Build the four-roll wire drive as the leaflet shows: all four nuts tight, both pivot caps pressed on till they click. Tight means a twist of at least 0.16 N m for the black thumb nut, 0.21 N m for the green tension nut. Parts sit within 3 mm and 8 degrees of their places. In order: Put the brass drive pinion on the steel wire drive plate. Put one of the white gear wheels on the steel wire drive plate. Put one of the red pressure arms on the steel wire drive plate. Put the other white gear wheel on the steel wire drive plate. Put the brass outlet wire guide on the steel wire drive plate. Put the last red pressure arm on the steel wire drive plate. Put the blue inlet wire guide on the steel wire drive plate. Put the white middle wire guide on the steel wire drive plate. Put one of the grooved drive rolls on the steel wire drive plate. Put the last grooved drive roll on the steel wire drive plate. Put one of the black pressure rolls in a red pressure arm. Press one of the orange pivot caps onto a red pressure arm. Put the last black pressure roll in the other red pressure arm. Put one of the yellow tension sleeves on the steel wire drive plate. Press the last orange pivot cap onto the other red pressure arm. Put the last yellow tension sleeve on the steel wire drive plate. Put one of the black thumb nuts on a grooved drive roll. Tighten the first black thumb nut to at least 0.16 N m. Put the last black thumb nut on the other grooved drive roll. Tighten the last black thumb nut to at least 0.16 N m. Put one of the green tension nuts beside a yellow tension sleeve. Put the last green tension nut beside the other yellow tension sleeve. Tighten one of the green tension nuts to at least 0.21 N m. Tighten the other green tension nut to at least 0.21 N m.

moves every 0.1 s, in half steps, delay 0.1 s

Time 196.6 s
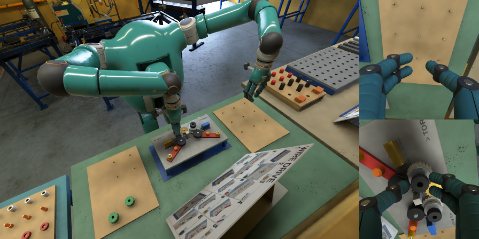C548 R488634356501600500474501596030t500476645i512523646m488523646e416556342 L574624394500600500586500552019t500519645i512482647m488482647e583559467

R500500502500382500500
R502500502500384500500
R502500502502384500500e500514496
R500500500502392500500
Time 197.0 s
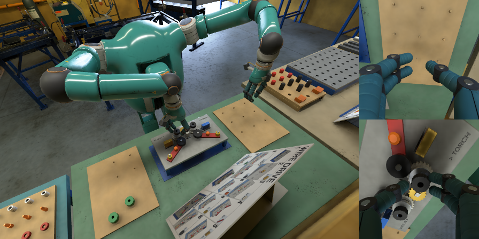C548 R488634357501600501409501542030t500476645i512523646m488523646e416560341 L574624394500600500586500552019t500519645i512482647m488482647e584559467

R500500500500432500500
hold
R500500500500496500500
hold
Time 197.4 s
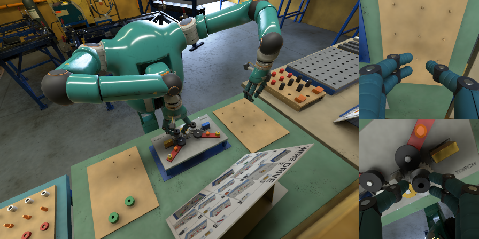C548 R488634357501600501400501502030t500476645i512523646m488523646e416562341 L574624394500600500586500552019t500519645i512482647m488482647e584559467

hold
Rt500503500i500497500m500497500
Rt500504500i500496500
Rt500504501m500497501
Rt500504500i500501500m500496500
Rt500505500m500496500
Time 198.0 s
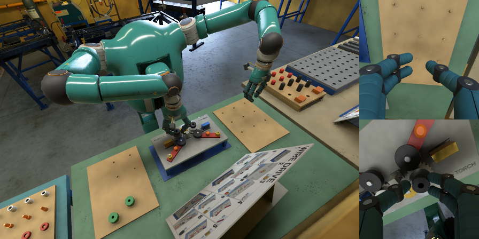C548 R488634357501600501400501502024t500479645i512521646m488520646e416562341 L574624394500600500586500552019t500519645i512482647m488482647e584559467

Rt500503500m500499500
Rt500509497i500493498m500494498
Rt500517492i500485496m500486495
Rt500524487i500480493m500479491
Rt500518491i500486495m500484494
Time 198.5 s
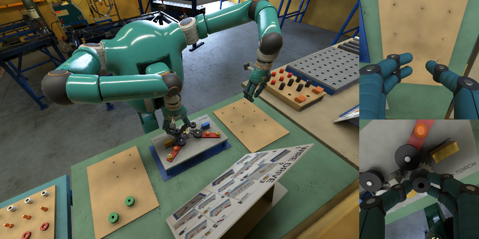C548 R488634357501600501400501502018t500483645i512519646m488518646e416562341 L574624394500600500586500552019t500519645i512482647m488482647e584559467

R500498500500508500500t500517492m500486495
R498498498498548500500e498488502
R498500496498592500500
R496500496500612500500e498484504
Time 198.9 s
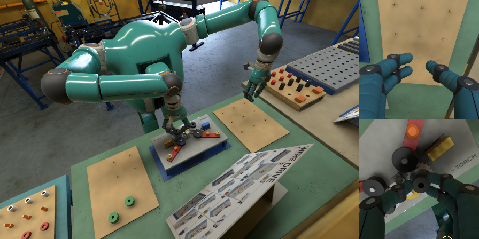C548 R488634357501600501403501525018t500483645i512519646m488517646e416561341 L575624394500600500586500552019t500519645i512482647m488482647e584559467

R496498496500616500500t500520491i500484495m500484494
R496500498500618502500t500523489i500482494m500482493
R496500498500618502500t500525487i500480493m500480492e502480506
R496500498498616500500i500481492
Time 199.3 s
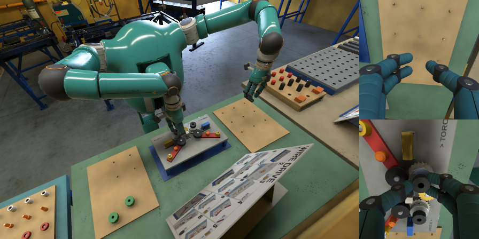C548 R488634356501600500457500590018t500483645i512519646m488517646e416559341 L575624394500600500586500552019t500519645i512482647m488482647e584559467

R496500500498616500500
R496498500500618500500e504480506
R496498500500618502500
R496500502500618502500
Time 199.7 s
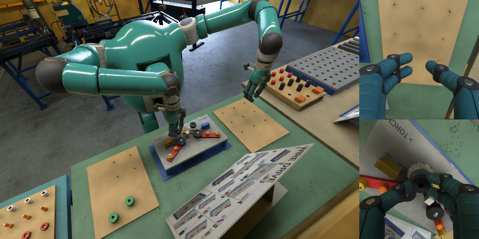C548 R487634356501600499530501595017t500483645i512518646m488517646e417554343 L574624394500600500586500552019t500519645i512482647m488482647e584559467

R498500502498616500500e506478510
R498498502498616500500
R500500502500616500500e508478512
R500500502500616500500
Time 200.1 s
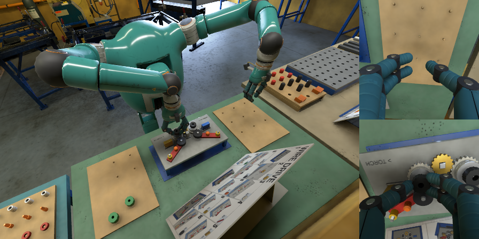C548 R487634356500600499592501538017t500483645i512518646m488517646e418550345 L574624394500600500586500552019t500519645i512482647m488482647e584559467

R500498502500616500500e511478514
R502500502500616502500
R502500502498618502500
R502500500498618500500e513474514
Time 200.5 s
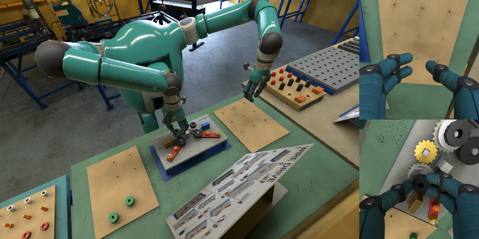C548 R487634357499600500583501445017t500483645i512518646m488516646e420546347 L574624394500600500586500552019t500519645i512482647m488482647e583558467

R502500500498616500500
R502498498500616500500e513474517
R502498498500618500500
R502500498498618500500
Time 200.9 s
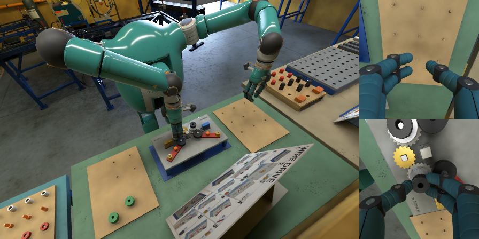C548 R487634357499600501512501401017t500483645i512518645m488516646e423540350 L575624394500600500586500552019t500519645i512482647m488482647e584559467

R502500496498616500500e517472523
R502500496500616500500
R502500494500608500500
R500500494500568500500
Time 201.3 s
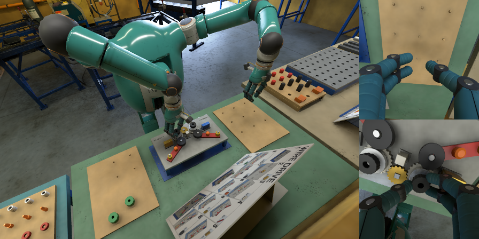C548 R488634357500600501432501427017t500483645i512518645m488516646e426535355 L575624394500600500586500552019t500519645i512482647m488482647e583559467

R500498494498526500500
hold
hold
R498498494500498500500t500520491i500486495m500486495
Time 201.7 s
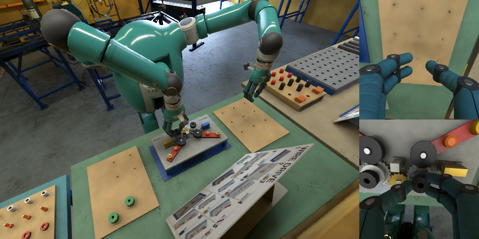C548 R488634357500600501418501443017t500483645i512518645m488516646e427533357 L575624394500600500586500552019t500519645i512482647m488482647e584559467

Rt500507498i500495499m500495499
Rt500499500i500501500m500501500
R500498496500492500500t500498500i500502500m500502500
R500500498500450500500t500498500i500504500m500503500e496510492
R502502502502406500500t500499499m500503500
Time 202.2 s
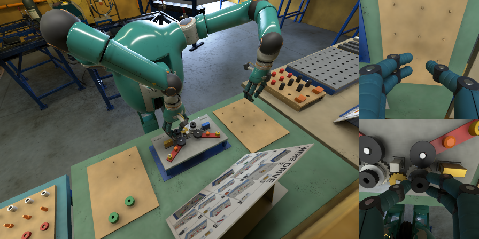C548 R488634357500600501419501441022t500480646i512519646m488518646e427533356 L574624394500600500586500552019t500519645i512482647m488482647e583559467

R500502502502386500500i500501500e487528477
R498502502502384500500
R498500502500384500500t500499500m500501500
R498498500500384500500t500498500i500501500m500502500e487524483
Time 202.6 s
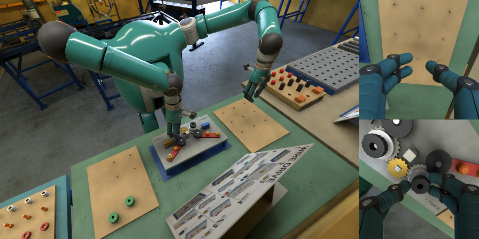C548 R488634357499600501483501401026t500479645i512522646m488521646e424538352 L574625394500600500586500552019t500519645i512482647m488482647e584559467

R498500500502384500500
R500500500502384500500t500498501i500501501e489522484
R500502500502384500500m500501500
R500500500500382500500e490520488
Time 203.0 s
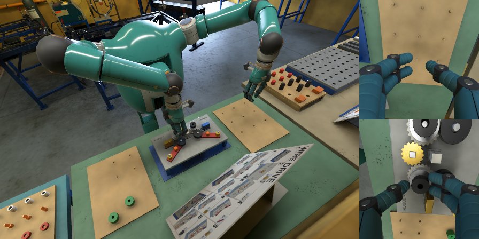C548 R487634357498600500564501423029t500477645i512522646m488522646e422544348 L574624394500600500586500552019t500519645i512482647m488482647e584559467

R498498498500384498500
R500500498502384498500e490518490
R498504498502384500500
R502500498500384500500
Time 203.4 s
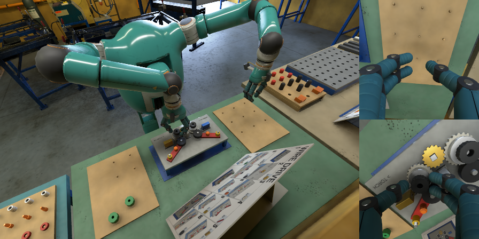C548 R487634357499600499600501500030t500476646i512523647m488523646e419548346 L574624394500600500586500552019t500519645i512482647m488482647e584559467

R502500500500382500500e494518492
R502500500500384500500
R500498500500384500500
R500500498500384500500e494516492
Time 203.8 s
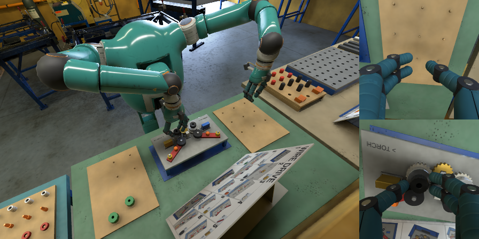C548 R487634356500600499565501576030t500476646i512523647m488523646e418553344 L574624394500600500586500552019t500519645i512482647m488482647e583559467

R502500498500382500500
R502500500502382500500e498516494
R502500500502384500500
R502500500500384500500e498514496
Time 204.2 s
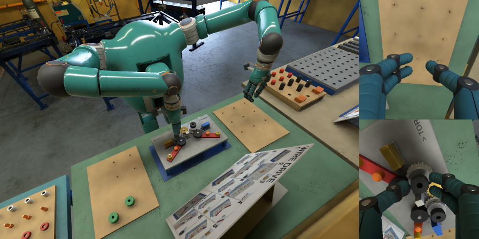C548 R487634356501600499483501599030t500476646i512523647m488523646e416557342 L574624394500600500586500552019t500519645i512482647m488482647e584559467

R502502502500382500500
R502500502500384498500
R500500502502384500500e498514496
R500500502500390500500
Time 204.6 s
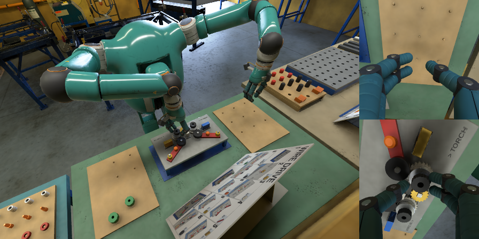C548 R488634356501600500420501560030t500476646i512523647m488523646e416561341 L574624394500600500586500552019t500519645i512482647m488482647e584559467

R502500502500430500500
hold
hold
hold
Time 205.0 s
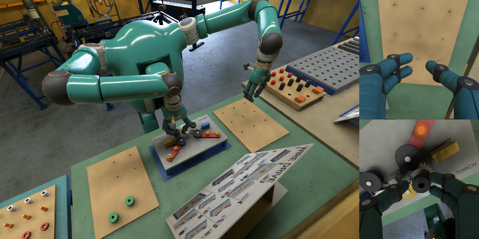C548 R488634357501600501400501501030t500476646i512523647m488523646e416562341 L574624394500600500586500552019t500519645i512482647m488482647e584559467

Rt500506500i500495500m500495500
hold
Rt500506500i500498500
Rt500506500i500500499m500495500
Rt500506498i500494498m500496499
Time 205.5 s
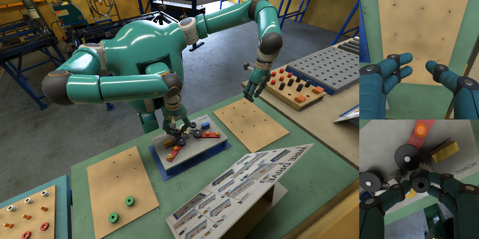C548 R488634357501600501400501501022t500482646i512521647m488519647e416562341 L574624394500600500586500552019t500519645i512482647m488482647e584559467

R500500500t500515493i500485495m500488496
Rt500520490i500481493m500484493
Rt500519491i500482494m500485494
R500498498500526500500t500519491i500482494
R498498496500572500500e498486504
R498498496498604500500
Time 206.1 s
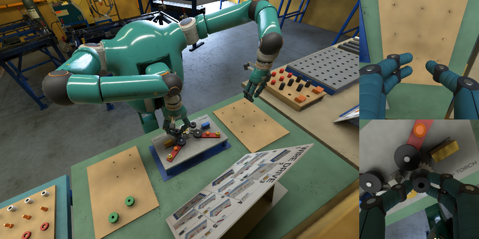C548 R488634357501600501400501503018t500483645i512520646m488517646e416562341 L574624394500600500586500552019t500519645i512482647m488482647e584559467

R496500496498614500500t500521490i500481493m500485494
R496500496500616500500t500524488i500479492m500483493e500482504
R496498498500616500500t500526486i500477491m500481492
R496498498500618502500t500527486m500480492
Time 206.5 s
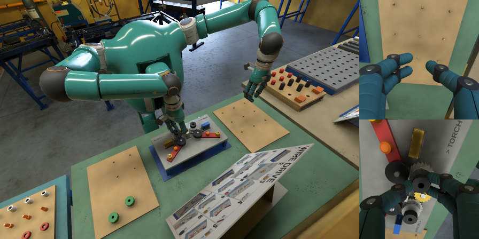C548 R488635356501600500429501571018t500483645i512519647m488517646e416559341 L575624394500600500586500552019t500519645i512482647m488482647e584559467

R496498500500618502500e504482506
R496500500500616502500
R496500502498616500500e504478508
R496498502498616500500
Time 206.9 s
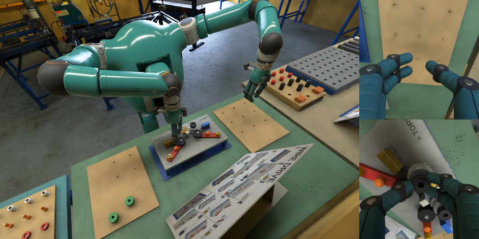C548 R487635356500600499520500598017t500483645i512519647m488516646e417556342 L575624394500600500586500552019t500519645i512482647m488482647e584559467

R496498502500616500500e506480508
R498500502500618500500
R498500504500618502500e508480510
R500498504500616500500
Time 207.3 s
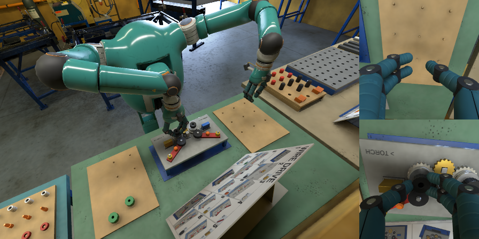C548 R487635356500600499588501548017t500483645i512519647m488516646e418551344 L574624394500600500586500552019t500519645i512482647m488482647e584559467

R500500504500616500500e508478512
R502500502500616500500
R502498502498616502500
R502498502498618502500e513476514
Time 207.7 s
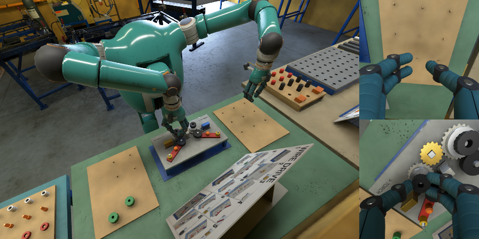C548 R486635356499600500594501465017t500483645i512519647m488516646e419547346 L574624394500600500586500552019t500519645i512482647m488482647e583559467

R504500500498618500500
R504500500498616500500e513474517
R504498498500616500500
R504500498500618500500e513472519
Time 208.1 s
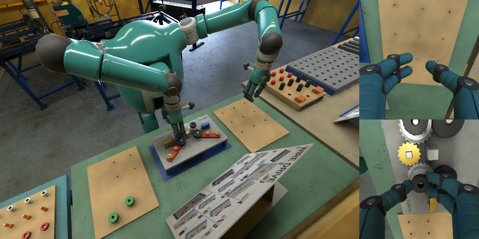C548 R487635357499600500533501406017t500483645i512519646m488516646e422542349 L574624394500600500586500552019t500519645i512482647m488482647e583559467

R504500496498618500500
R504498496498616500500
R502500494498616500500e517472523
R502500494498592500500
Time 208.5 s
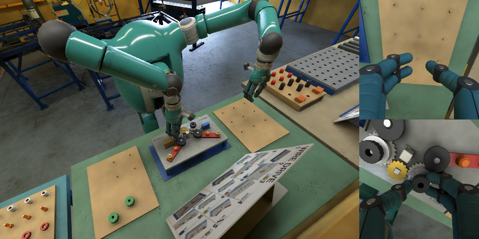C548 R487635357500600501450501414017t500483645i512519646m488516646e425537353 L574624394500600500586500552019t500519645i512482647m488482647e583559467

R500498494500544500500
R500498494500512500500
hold
hold
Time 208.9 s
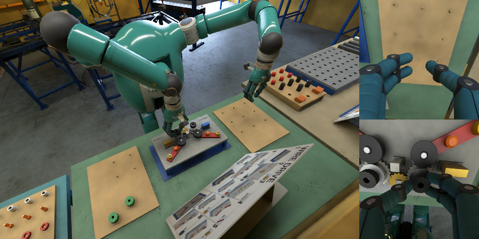C548 R488635357500600501419501442017t500483645i512519646m488516646e427533356 L575624394500600500586500552019t500519645i512482647m488482647e584559467

Rt500515494i500488496m500490497
Rt500499500i500499500m500499500
Rt500499500i500501500m500501500
R500498496500490500500t500498500i500503500m500503500
R500500498500450500500t500498500i500504500m500504500
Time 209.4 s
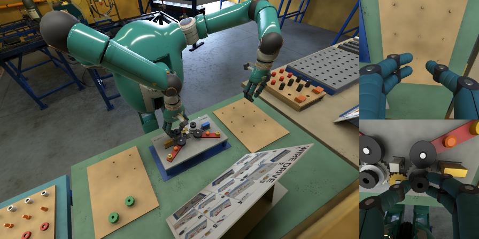C548 R488634357500600501419501442022t500480646i512520647m488517646e427533356 L574624394500600500586500552019t500519645i512482647m488482647e584559467

R500502500502406500500t500498500i500504500m500504500e489522480
R500502502502386500500t500498499i500502499m500503499
R500500502500384500500t500498500i500501500m500502500
R498498500500384500500t500498500e485526481
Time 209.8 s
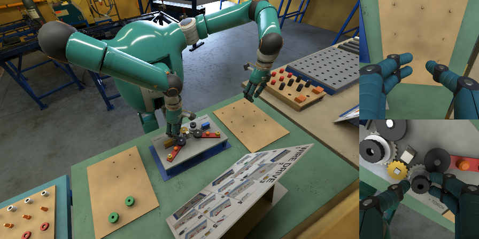C548 R488635357499600501473501404028t500478645i512523646m488522646e425537353 L574624394500600500586500552019t500519645i512482647m488482647e584559467

R498500500502384500500
R498502500502384500500i500499500m500501500e487524485
R498502500502384500500
R500500500500382500500e490522488
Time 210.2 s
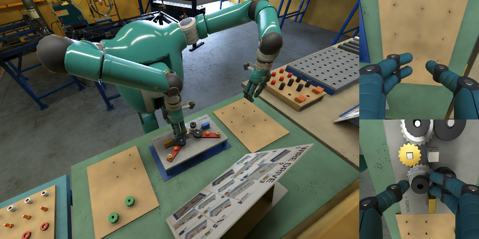C548 R487635357499600501546501411030t500476646i512524647m488523646e422543349 L574624394500600500586500552019t500519645i512482647m488482647e584559467

R500500498500382500500
R500500498502382500500e492518488
R498502498502384500500
R500500500502384500500
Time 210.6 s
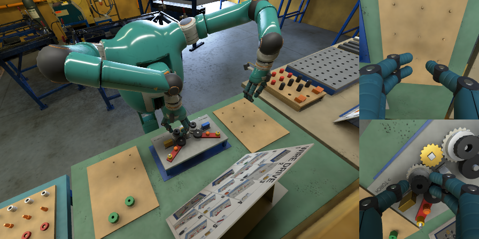C548 R487635357498600500599501490030t500476646i512523647m488523646e420548346 L574625394500600500586500552019t500519645i512482647m488482647e583559467

R502496498500384498500e492516494
R502500498500384498500
R502500500500382500500e494516494
R500504500500384502500
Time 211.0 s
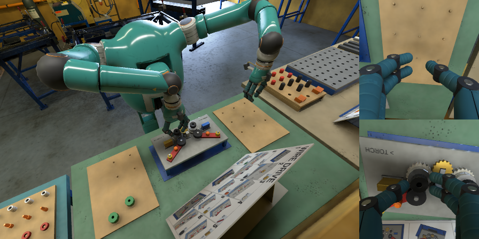C548 R487634356500600498572501569030t500476646i512523647m488523646e418552344 L574624394500600500586500552019t500519645i512482647m488482647e583558467

R502500500500384500500e496516492
R502500500502384500500
R502500500502382500500e496516494
R502498500500382498500
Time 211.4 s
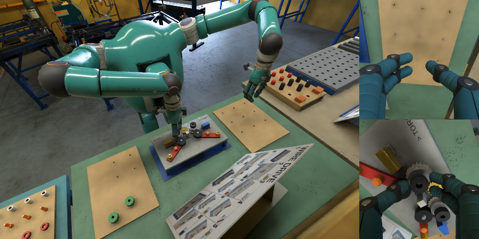C548 R488635356501600499494501600030t500476646i512523647m488523646e417557342 L574624394500600500586500552019t500519645i512482647m488482647e584559467

R500500500500384500500e496512496
R500502500500384500500
R502500500500384500500
R502500502500382500500e500512498
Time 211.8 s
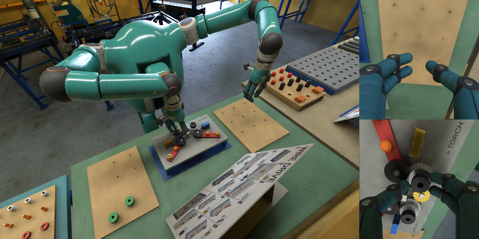C548 R488635356501600500420501559030t500476646i512523647m488523646e416560341 L574624394500600500586500552019t500519645i512482647m488482647e584559467

R502500502502392500500
R500500502502432500500
R500502502500474500500
hold
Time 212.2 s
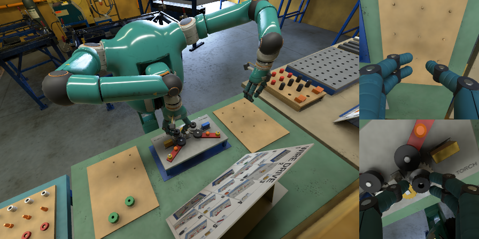C548 R488635357501600501400501501030t500476646i512523647m488523646e416563341 L574624394500600500586500552019t500519645i512482647m488482647e583559467

hold
Rt500505500i500495500m500497500
Rm500496500
Rt500505500i500495500m500496500
Rt500505500i500500499m500496501
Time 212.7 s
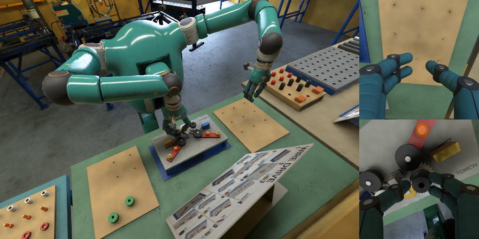C548 R488635357501600501400501500025t500480646i512521647m488521646e416563341 L574624394500600500586500552019t500519645i512482647m488482647e583559467

Rt500505500m500496500
R500500500t500501499i500498499m500500499
Rt500511495i500488497m500492497
Rt500519491i500482494m500485494
R500500498500508500500t500520491i500482494m500485494
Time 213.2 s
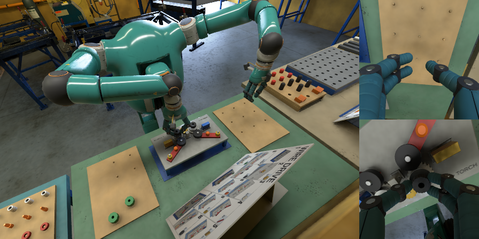C548 R488635357501600501400501500020t500482645i512521646m488519646e416563341 L575624394500600500586500552019t500519645i512482647m488482647e584559467

R498498498500548500500t500520491m500486495
R498498496500592500500m500486495e500484502
R498500496500612500500t500521490i500483494m500485494
R498498496498616502500t500523488i500481493m500483493
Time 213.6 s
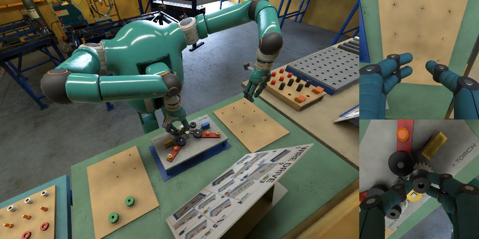C548 R488635356501600500410501544018t500483645i512519646m488517646e416561341 L575624394500600500586500552019t500519645i512482647m488482647e584559467

R496498498498618502500t500526487i500479492m500481493e502482506
R496500498500618500500t500527486i500478491m500480492
R496500500500616500500e502480506
R496498500500616500500
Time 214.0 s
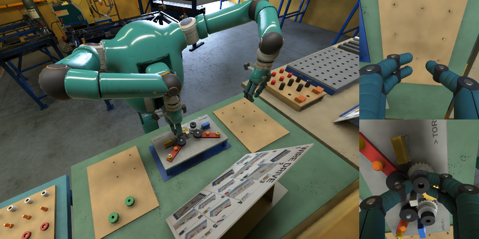C548 R488635356501600499476501597017t500484645i512519646m488517646e416558342 L575624394500600500586500552019t500519645i512482647m488482647e584559467

R496498500500618502500
R498498502500618502500e506480508
R498500502498616500500
R498498502498618500500e506478510
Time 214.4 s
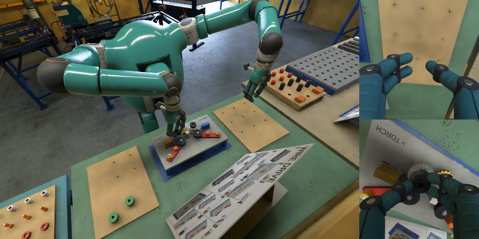C548 R487635356500600499550501587017t500483645i512519646m488517646e417555343 L575624394500600500586500552019t500519645i512482647m488482647e584559467

R498498502500618500500
R500500502500616500500e508480510
R500500502500616500500
R502498502498616500500e510478512
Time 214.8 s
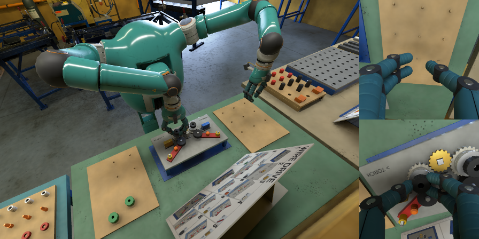C548 R487635356499600499600501508017t500483645i512519646m488517646e418550345 L574624394500600500586500552019t500519645i512482647m488482647e584559467

R502500502500618502500
R502500502500618500500e511476514
R502498500498618500500
R504498500498616500500
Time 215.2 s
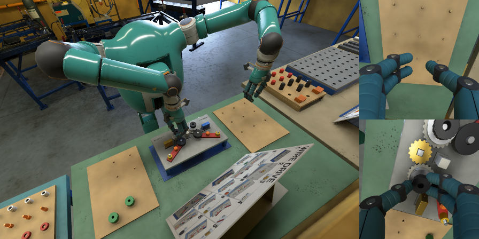C548 R487635357499600500570501428017t500483645i512518646m488517646e420546347 L574624394500600500586500552019t500519645i512482647m488482647e584559467

R504500498500616500500e513476515
R504500498500618500500
R502498496498618500500
R502500496498616500500e515472521
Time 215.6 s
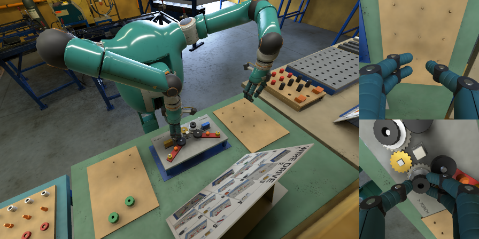C548 R487635357500600501501501400017t500483645i512518646m488517646e423541350 L574624394500600500586500552019t500519645i512482647m488482647e584559467

R502500496500616500500
R502498494500610500500
R500500494500570502500e513482515
hold
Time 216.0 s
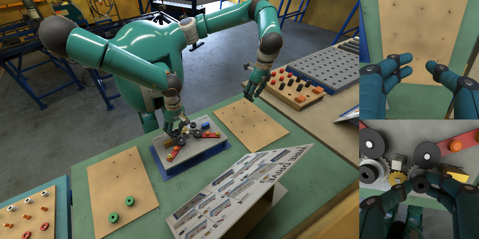C548 R488635357501600501422501438017t500483645i512518646m488517646e426535354 L574624394500600500586500552019t500519645i512482647m488482647e583559467

R498498496498504500500
hold
hold
Rt500521490i500484494m500485494
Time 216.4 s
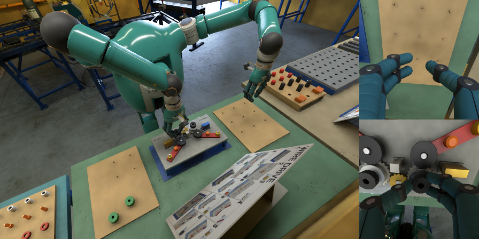C548 R488635357501600501419501442018t500483645i512518646m488517646e427534356 L575624394500600500586500552019t500519645i512482647m488482647e584559467

Rt500507497i500494498m500495498
Rt500499500i500501500m500501500
R500498496500492500500t500498500i500502500m500502500
R500498498502452500500t500498500i500504500m500503500
R500500502502410500500t500498500i500504500m500504500
R500502502502392500500i500502500e487528479
